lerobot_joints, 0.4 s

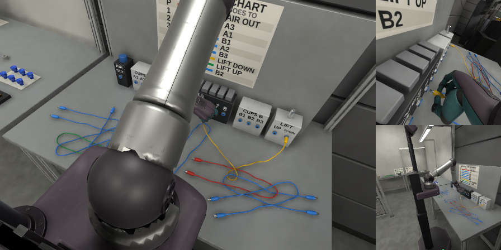R joints -6 67 18 92 95 -56 -1, 574 43 929, 32 2 -95, 3 -100 0, 1, tips 19 34 106, 19 57 108, 7 45 62, -10 43 56, -22 42 51. Torso joints 882. Base. Camera -36 -107 1584, 61 22 -76, 42 -91 7
{"j1.pos": -6.0, "j2.pos": 67.0, "j3.pos": 17.7, "j4.pos": 92.0, "j5.pos": 95.4, "j6.pos": -55.8, "j7.pos": -0.7, "grip.pos": 1, "thumb_x.pos": 18.7, "thumb_y.pos": 34.5, "thumb_z.pos": 105.8, "index_x.pos": 19.1, "index_y.pos": 56.6, "index_z.pos": 107.6, "middle_x.pos": 6.6, "middle_y.pos": 45.1, "middle_z.pos": 62.1, "ring_x.pos": -10.0, "ring_y.pos": 43.1, "ring_z.pos": 55.7, "little_x.pos": -21.8, "little_y.pos": 41.8, "little_z.pos": 50.8, "t1.pos": 881.8, "forward.pos": 0.0, "left.pos": 0.0, "turn_left.pos": 0.0}

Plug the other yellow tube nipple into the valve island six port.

{"j1.pos": -5.9, "j2.pos": 68.0, "j3.pos": 18.0, "j4.pos": 88.9, "j5.pos": 96.3, "j6.pos": -56.5, "j7.pos": -3.7, "grip.pos": 0, "thumb_x.pos": 19.8, "thumb_y.pos": 40.8, "thumb_z.pos": 102.7, "index_x.pos": 20.1, "index_y.pos": 50.2, "index_z.pos": 104.2, "middle_x.pos": 6.6, "middle_y.pos": 44.9, "middle_z.pos": 62.8, "ring_x.pos": -10.2, "ring_y.pos": 43.4, "ring_z.pos": 55.5, "little_x.pos": -21.3, "little_y.pos": 41.6, "little_z.pos": 51.0, "t1.pos": 881.8, "forward.pos": 0.1, "left.pos": 0.1, "turn_left.pos": 0.0}
